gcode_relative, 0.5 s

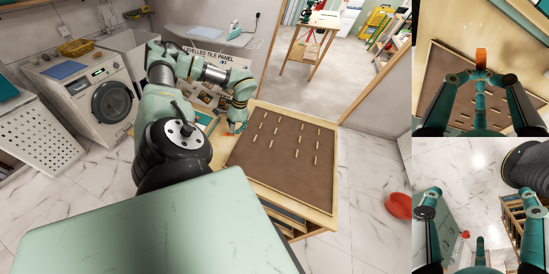R 345 -476 267, 0 0 -100, 0 100 0, 142, tips 0 -82 147, 71 41 147, -71 41 147. L 329 499 97, -3 -2 -100, -23 97 -2, 2, tips 0 7 145, 6 -3 144, -11 -6 146. Base. Head 71 50. Camera 49 73 643, 21 61 -76, 95 -33 0

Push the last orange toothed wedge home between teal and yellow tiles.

T2 G91 G1 X-119.6 Y74.9 Z-0.4 A-2.3 B-1.2 C-40.8 S1.5
T2 M100 (thumb) 1.0 -0.6 -0.3
T2 M100 (index) 1.6 6.7 -2.2
T2 M100 (middle) 0.7 -3.0 1.2
